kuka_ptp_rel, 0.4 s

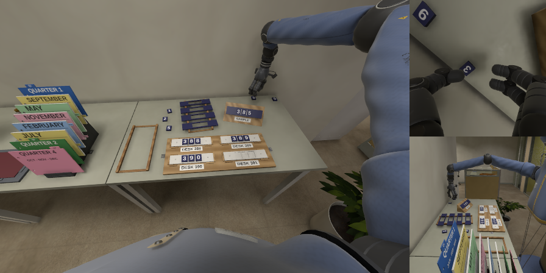R joints 107 27 -126 60 -72 28 -15, 986 -353 70, -1 1 -100, -74 67 2, 47, tips 0 -36 158, 15 35 161, -15 34 160. Torso joints 574. Base. Head 1 50. Camera 135 -5 605, 64 1 -77, 1 -100 0

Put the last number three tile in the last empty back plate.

PTP_REL {A1 -2.67, A2 -0.19, A3 0.23, A4 -1.87, A5 1.81, A6 -1.03, A7 0.03}
